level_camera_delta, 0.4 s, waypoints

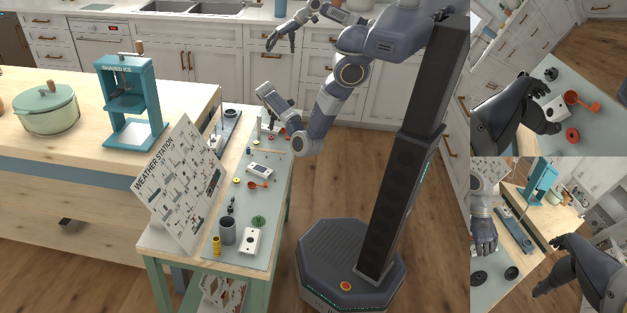R 197 587 1579, -17 98 -3, -97 -17 -19, 96, tips 15 -12 123, 21 106 124, 4 106 125, -13 107 122, -28 104 102. L 163 848 1363, -3 100 1, -43 0 -90, 71, tips 15 -4 124, 21 -89 126, 4 -89 125, -12 -90 121, -28 -92 108. Base. Camera 1705, -1 61 80, 100 2 0

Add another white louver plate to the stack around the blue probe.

R500500500 L485530508501501499501t500501500i500500500m500501500r500500500l500500500 B500500500
